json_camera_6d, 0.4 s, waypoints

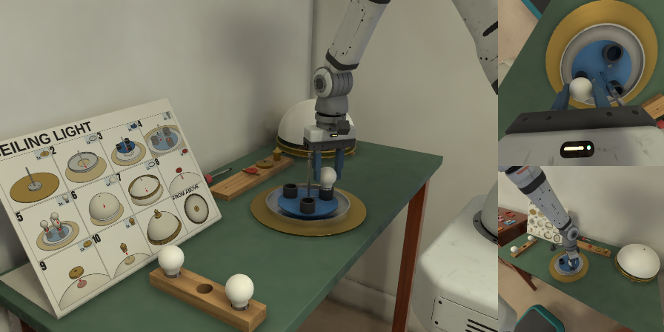R 187 21 1082, 1 93 37, -97 10 -21, 41. Base. Camera 497, -1 -93 -37
{"arm": {"position": [0.187, 0.021, 1.082], "rotation": [0.228, 0.357, -0.906, -0.974, 0.095, -0.208], "gripper": 0.041}, "base": [0.000, 0.000, 0.000]}

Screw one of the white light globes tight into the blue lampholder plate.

{"arm": {"position": [0.187, 0.021, 1.083], "rotation": [-0.632, 0.287, -0.720, -0.775, -0.230, 0.589], "gripper": 0.038}, "base": [0.000, 0.000, 0.000]}
